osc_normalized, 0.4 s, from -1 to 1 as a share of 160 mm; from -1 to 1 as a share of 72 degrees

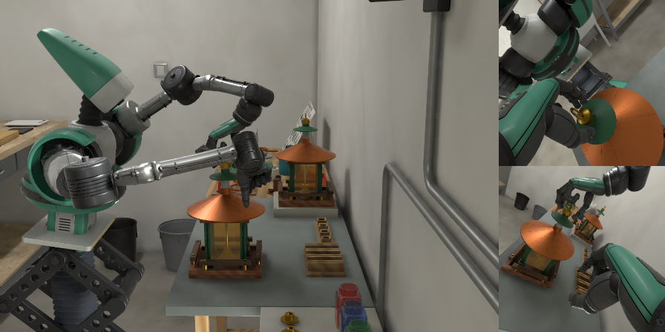R 506 -263 284, -2 34 -94, 11 94 34, 24, tips 15 20 124, 15 74 125, 6 43 74, -10 40 66, -21 39 59. L 431 -14 305, -1 -1 -100, 97 -24 -1, 42, tips 15 -18 124, 24 -75 125, 6 -75 125, -10 -40 64, -22 -40 56. Base. Camera 573 -1692 700, -4 97 -23, 100 4 -1

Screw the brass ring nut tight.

[0.000, 0.000, 0.000, 0.000, 0.000, 0.000, 0.49, 0.000, 0.000, 0.000, 0.000, 0.000, 0.000, 0.000, 0.000, 0.000, 0.000, 0.000, 0.000, 0.000, 0.000, 0.000, -0.001, -0.011, 0.000, 0.009, 0.007, 0.422, 0.12, 0.000, 0.000, 0.000, 0.000, 0.000, 0.000, 0.000, 0.000, 0.000, 0.000, 0.000, 0.007, 0.000, 0.002, 0.008, 0.000, 0.000, 0.000]
